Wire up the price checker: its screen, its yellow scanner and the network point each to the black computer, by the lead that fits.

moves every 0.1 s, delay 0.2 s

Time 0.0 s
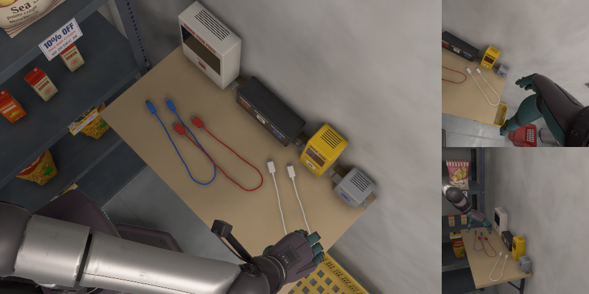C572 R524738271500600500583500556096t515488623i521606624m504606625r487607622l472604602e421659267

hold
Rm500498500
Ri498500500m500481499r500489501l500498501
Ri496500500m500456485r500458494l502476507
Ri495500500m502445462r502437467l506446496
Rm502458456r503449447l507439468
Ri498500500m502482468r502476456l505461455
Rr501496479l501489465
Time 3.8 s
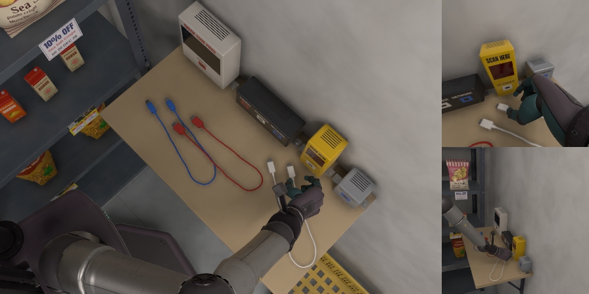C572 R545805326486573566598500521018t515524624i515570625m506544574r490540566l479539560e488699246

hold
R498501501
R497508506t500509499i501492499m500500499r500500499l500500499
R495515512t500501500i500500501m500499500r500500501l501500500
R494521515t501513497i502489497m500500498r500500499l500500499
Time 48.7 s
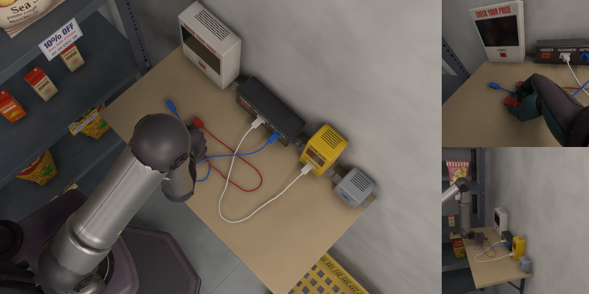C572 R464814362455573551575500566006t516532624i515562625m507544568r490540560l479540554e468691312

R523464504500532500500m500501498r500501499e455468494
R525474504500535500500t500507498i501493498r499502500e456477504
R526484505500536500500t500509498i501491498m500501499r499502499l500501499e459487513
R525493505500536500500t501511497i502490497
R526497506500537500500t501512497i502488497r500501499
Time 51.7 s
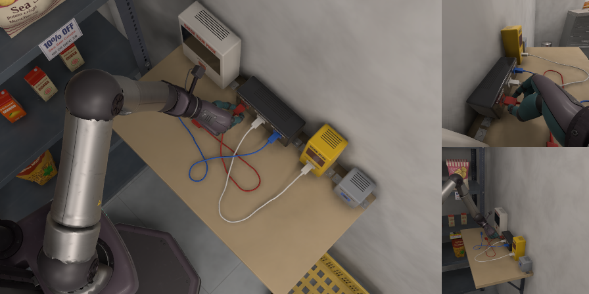C572 R504806375550573546568500426007t515532624i515564626m507545563r490543556l479542551e438694334

Rt503514495i503483494
Rt503517495i503482494
Rt503519494i503480493
R501499501500501500500
R501499501500502500500i503481493
R501500502501503500500t503517494
R501500502501503500500
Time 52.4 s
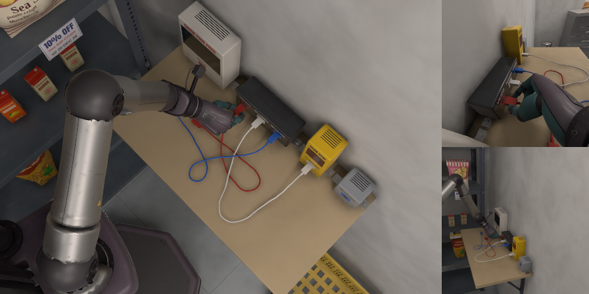C572 R504806376550574545567500426006t515533624i515563625m507545563r490543556l479542551e438694334

Rt504517495i503482494
R502499502500503500500
R502499503
hold
Rt505516495
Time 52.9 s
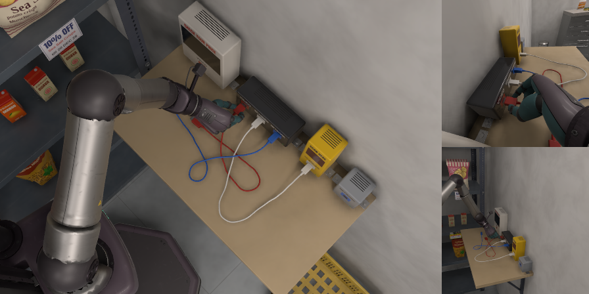C572 R504806376552574544565500424006t515533624i515563625m507545563r490543556l479542551e438694334

Ri503482494
hold
hold
R503499503t505523491i504476490
R504499504t506524490i505474489
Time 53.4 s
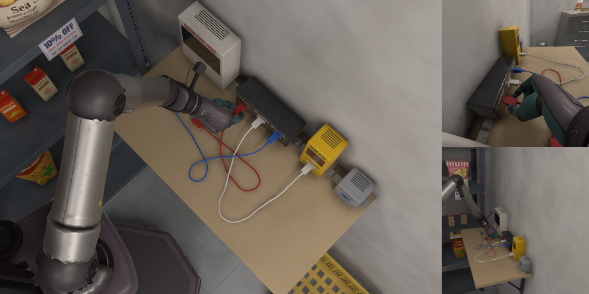C572 R504806376552574543564500423006t515533624i515563625m507545563r490543556l479542551e439695335

R505499505
R505499505
hold
R504499504501499499500
hold
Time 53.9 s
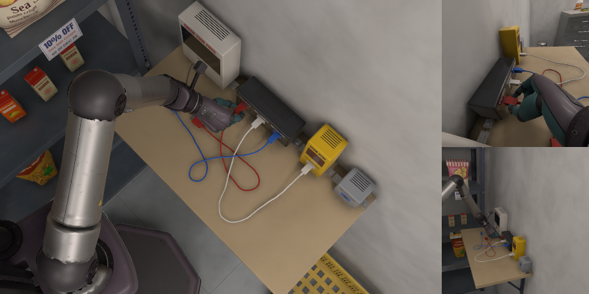C572 R504806377552574543563500423005t515533623i515563625m507545563r490543556l479542551e439695335

hold
hold
R504500504t506524491
R505500505i505473489
R506500505501499500500t506525490i505473488
hold
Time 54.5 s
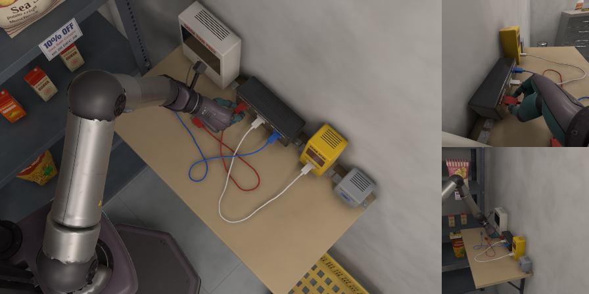C572 R504806377552574543564499423005t515533623i515563625m507545563r490543556l479542551e439695335

R506499506
R506499506
R506499506501498500500t504525490
hold
hold
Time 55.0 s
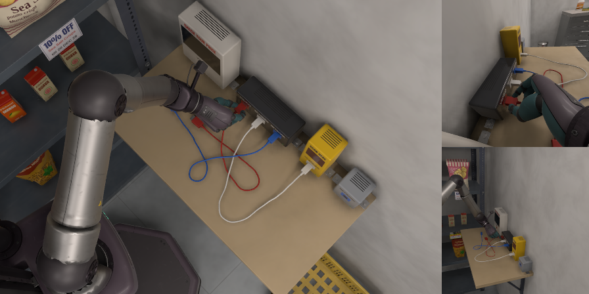C572 R505806377552574543564500423005t515534623i516563625m507545563r490543556l479542551e439695335

R503499504
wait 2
R502499503t503513496i502485496
R501499502t501500500i500499500
R501499501t500498500i500502500
R501500500500500499500t500495500i500503499
Rt501492500i500505499m500499503r500499502l500499501
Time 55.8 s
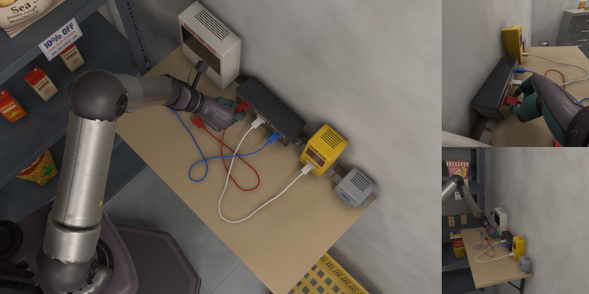C572 R506806378551573544565500424008t513533623i515566626m507545563r490543556l479542551e439695335

R498497498t501492501i500505500m500499507r500496503l501497503
R497488496t502495501i500503500m499499508r500499505l500498505
R493479494500498500500m499499507r500499503l500499503
R482475491500488500500i500499500m500500505r500500502l500500502
R469476489500476500500m500500502r500501504l500500502
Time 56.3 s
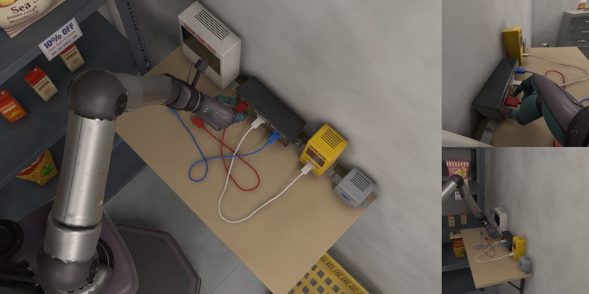C572 R505803377552573544565500424018t515524624i515571625m506543571r490541560l478539555e438693333

R458482489500465500500m500500502r500500504
R454489490500459500500m500500501
R453495493500456501500l501500502
R455499496500455501500r500499501
R456503499500455501500r500499501
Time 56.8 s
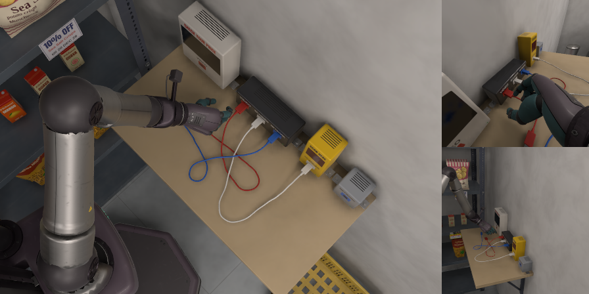C572 R489796375527573563592499462018t515524624i515570625m506543574r490541565l478539557e432680323

R457506501500455501500l500500501
R458514501500456501500
R460519501501459501500
R466521500501467501500
R475517500501475500500
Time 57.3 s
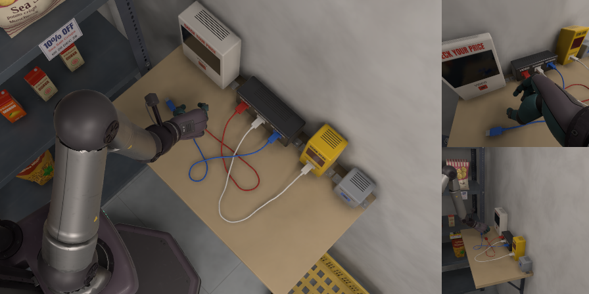C572 R470801375484574566597500523018t515524624i515570625m506543574r490540566l479539559e444679316

R485510499501485500500
R493505499
hold
hold
hold
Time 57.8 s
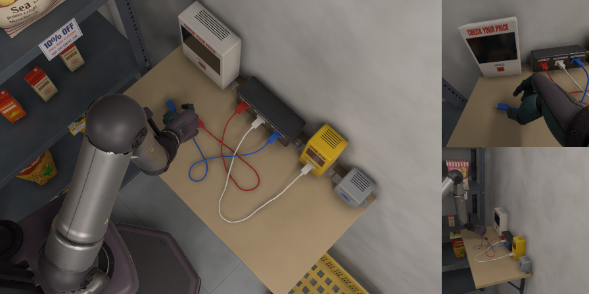C572 R463805375470573561590500544018t515524624i515570625m506543574r490540566l479539559e451683317

R497506505500495500500t500502500i499497500
R494513510500491500500t500507499i500494499
R492519514500489500500t500502500i500498500
R492521514500490500500t501510498i501491498m500500499r500501499l500500499
R493519511500493500500t500498501i500501501m500500501r500500501l500500501
R495516507
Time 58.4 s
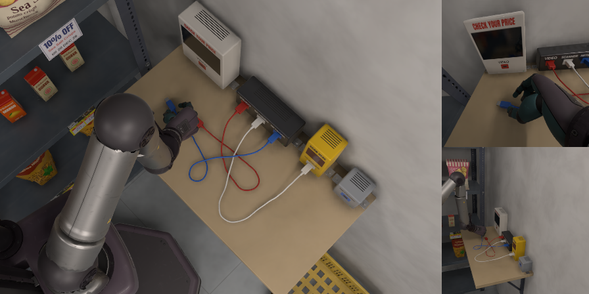C572 R461810379464573558585500552012t515528624i515566625m506543574r490540566l479539559e455689321

hold
R499504500
hold
Rt499499500
hold
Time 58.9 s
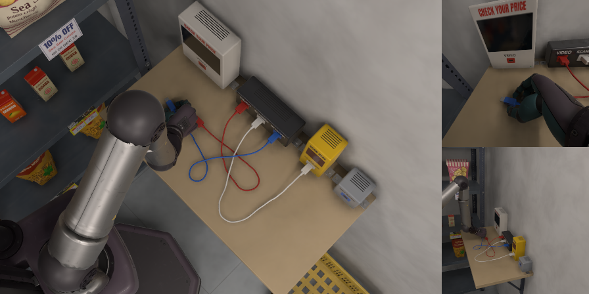C572 R459815381461573556583500556013t516527625i516567626m507543575r490540567l479539560e457692323

Rt498498500i499501500
Rt499505500i500495500
hold
Rt499506500i500494500
Rt499506500i500493500
Rt498506500i500493500
R499501498500500500500t499504499
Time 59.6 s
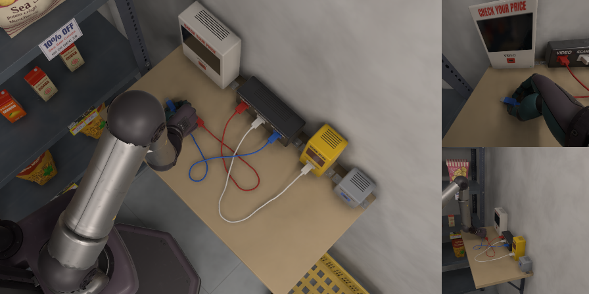C572 R459815382462573556583500556006t516531625i516562626m507543575r490540567l479539560e457692323

Rt499508497i501491497m500500499r500500499l500500499
Rt501515494i503484493m500500497r500500497l500500497
Rt502521492i504479491l501500497
Rm500500497r500500497
Rt501520493m500500497r500500497l501501498
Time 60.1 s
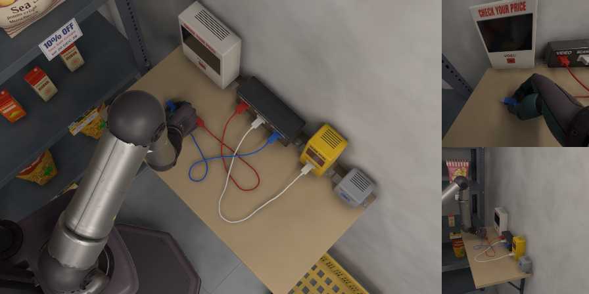C572 R459815382462573557583500556003t516533625i516559626m507543574r490540565l478539559e457693323

Rm500500497l501500498
R501495498m500500497r500500497l500500498
R504485496500501500500m500500497r500500497l500500498
R514476488500505500500t501517494i501482493m500500497l500500498
R528470477500511500500t502511497i500488496m500500497r499501497l500501498e492473476
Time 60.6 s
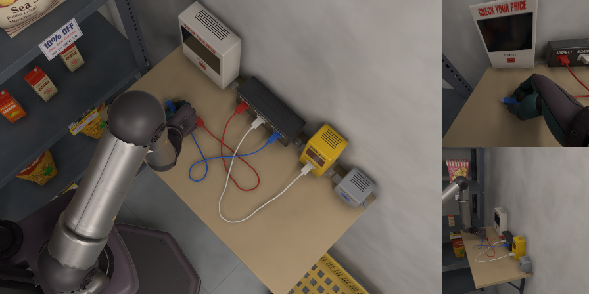C572 R459815381461573556583500556002t516534624i518559626m507543569r491540561l479540555e457692323

R541469467501516500500t502509498i499490497m500500497l500501498
R550469460500520500500
R554473456500522500500t502510497m500501498r500501499l500501498
R557478454500523500500
R558485453500523499500m500501499r500501499
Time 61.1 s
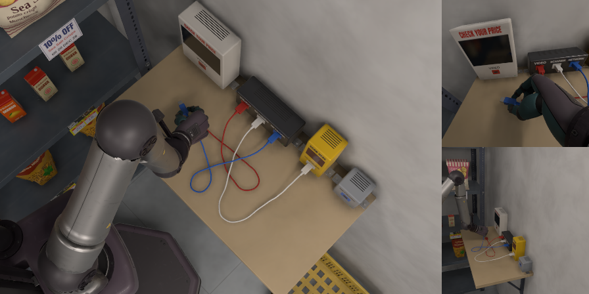C572 R474803371473573563592500540003t516533625i516559626m507543564r490541557l479541552e455680310

R559492453500524500500r500501499
R560496452500524500500t500510497r500502499e508499489
R560498452500524500500e509501491
R560499452500524499500
R560500452500524499500
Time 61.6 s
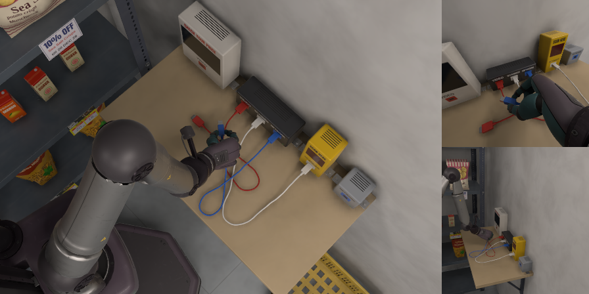C572 R497798354493573568599501510004t517533625i516560626m507545563r490542556l478542551e457677303

R560500452500524500500
R559500453500524500500
R559499453500525500500
R559499454500525500500t500511497i502489496
R560501454500524500500t500513496i502487495e513513506
